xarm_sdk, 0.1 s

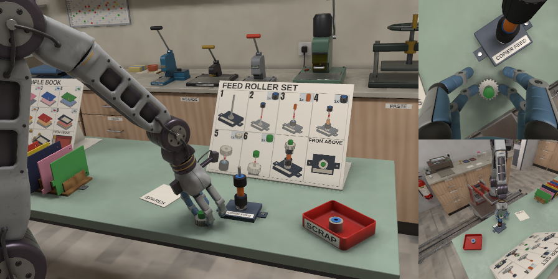R 705 -239 26, 29 -18 -94, -52 -85 0, 51, tips 19 -34 147, 18 34 146, -18 27 147, -18 -26 147. Camera -91 -617 552, 85 38 -35, 38 -92 -8
arm.set_servo_cartesian([705.2, -239.1, 26.2, -180.0, -19.7, -31.5])
arm.set_gripper_position(347)
arm.move_thumb(18.9, -33.5, 147.2)
arm.move_index(18.4, 33.9, 146.4)
arm.move_middle(-18.4, 26.8, 147.3)
arm.move_ring(-18.4, -26.2, 147.1)

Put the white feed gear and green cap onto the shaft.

arm.set_servo_cartesian([705.2, -239.1, 26.4, -180.0, -19.7, -31.6])
arm.set_gripper_position(346)
arm.move_thumb(18.9, -33.8, 147.2)
arm.move_index(18.4, 33.6, 147.2)
arm.move_middle(-18.4, 10.8, 143.4)
arm.move_ring(-18.4, -10.2, 143.1)
